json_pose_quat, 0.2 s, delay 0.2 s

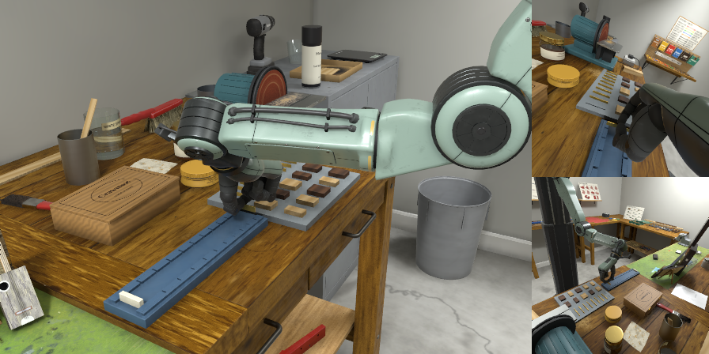R 649 5 38, 22 -13 -97, -10 -99 11, 0, tips 22 47 128, 25 63 131, 8 54 76, -13 51 68. Base. Camera 151 649 463, 52 -75 -41, -83 -56 -2
{"arm": {"position": [0.649, 0.005, 0.038], "rotation": [0.059, 0.991, -0.041, 0.116], "gripper": 0.000, "thumb": [0.022, 0.047, 0.128], "index": [0.025, 0.063, 0.131], "middle": [0.008, 0.054, 0.076], "ring": [-0.013, 0.051, 0.068]}, "base": [0.000, 0.000, 0.000]}

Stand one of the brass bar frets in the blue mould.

{"arm": {"position": [0.649, 0.006, 0.028], "rotation": [0.059, 0.991, -0.042, 0.114], "thumb": [0.023, 0.052, 0.127], "index": [0.026, 0.058, 0.128], "middle": [0.008, 0.055, 0.075], "ring": [-0.013, 0.052, 0.067]}}
